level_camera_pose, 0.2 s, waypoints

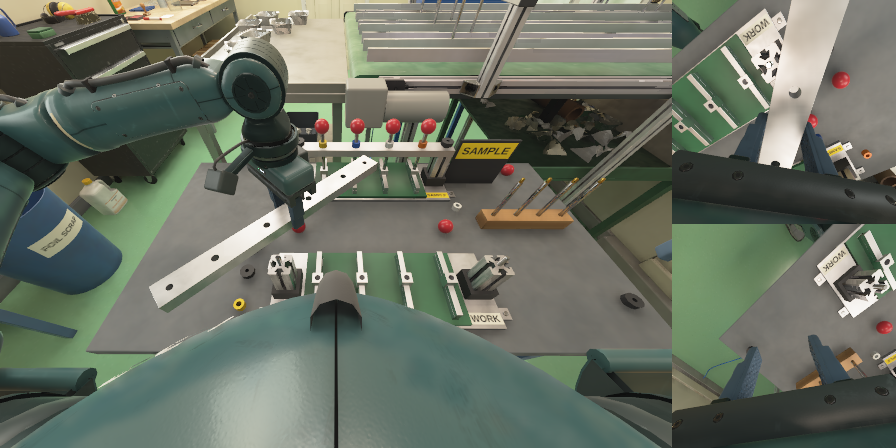R 459 245 136, 0 100 0, -87 0 49, 58. L -83 298 261, 0 100 0, -70 0 72, 40. Base. Head 0 52. Camera 477, 0 78 62, 100 0 0
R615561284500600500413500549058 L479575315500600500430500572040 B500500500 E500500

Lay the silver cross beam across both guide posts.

L508575305500600500473500596000
